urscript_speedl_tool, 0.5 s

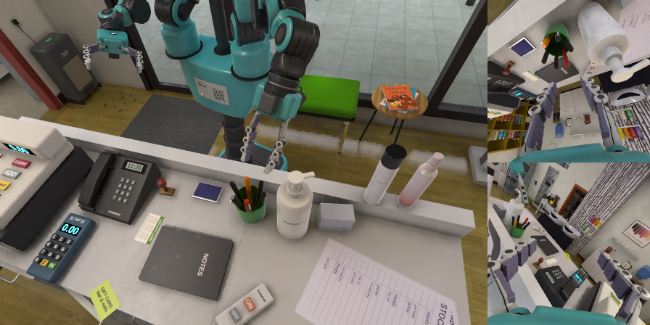R -410 421 684, 29 7 -95, -87 -39 -30, 116. L -18 491 381, -34 83 -43, 82 4 -57, 50. Camera 743, -8 79 60, 99 10 0

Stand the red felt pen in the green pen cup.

halt
